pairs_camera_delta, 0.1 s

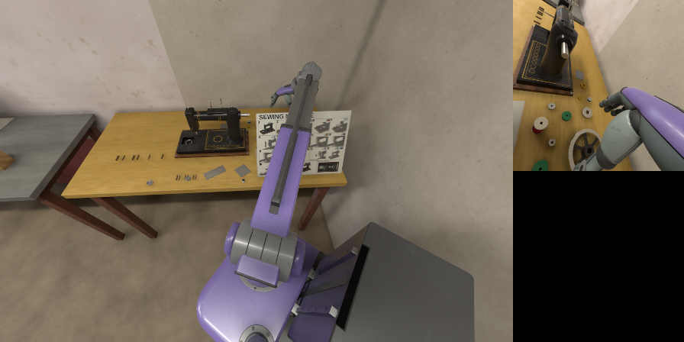R 126 -325 950, 0 60 80, -82 -46 34, 93, tips 15 -10 122, 21 103 119, 4 105 123, -13 105 119, -28 101 98. Base. Head -55 53. Camera 1553, 0 -60 -80

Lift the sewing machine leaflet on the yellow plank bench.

position x=+1 y=-14 z=-18
